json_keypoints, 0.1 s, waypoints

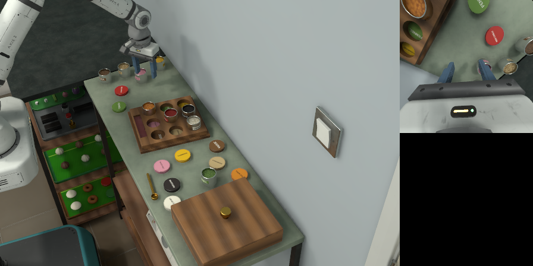R 591 209 83, 1 0 -100, -68 73 -1, 58. Base. Camera 319 -1281 1186, 22 70 -68, 94 -33 -4
{"arm": {"points": [590.2, 209.9, 203.3, 617.9, 180.7, 83.7, 564.9, 238.2, 82.9]}, "base": [0.0, 0.0, 0.000]}

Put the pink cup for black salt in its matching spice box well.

{"arm": {"points": [584.9, 267.1, 198.3, 612.6, 237.5, 78.8, 559.5, 295.0, 77.9]}, "base": [-0.1, 0.0, 0.000]}
